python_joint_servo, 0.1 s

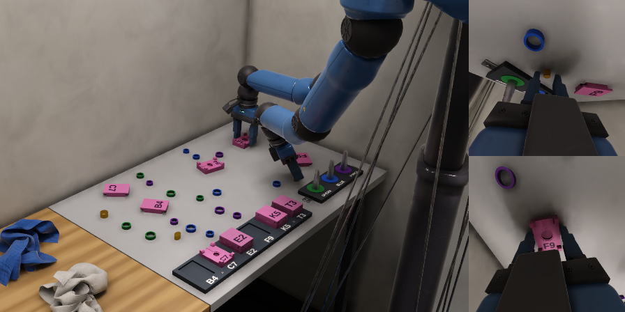R joints 26 20 65 0 -86 82, 507 -426 20, 0 0 -100, -95 32 0, 55. L joints -55 30 46 28 -83 74, 280 -246 26, -43 -20 -88, 42 -91 0, 28. Torso joints 767. Base. Camera -34 1447 966, 26 -85 -46, -95 -32 5
right.servo_j([0.457, 0.356, 1.142, 0.000, -1.498, 1.439])
right.gripper.move(0.055)
left.servo_j([-0.956, 0.519, 0.811, 0.487, -1.445, 1.294])
left.gripper.move(0.028)
torso.move(0.767)
base.move(0.000, 0.000, 0.000)

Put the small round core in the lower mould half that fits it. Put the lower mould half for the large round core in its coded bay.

right.servo_j([0.457, 0.356, 1.139, 0.000, -1.494, 1.439])
right.gripper.move(0.050)
left.servo_j([-0.956, 0.521, 0.806, 0.486, -1.439, 1.291])
left.gripper.move(0.018)
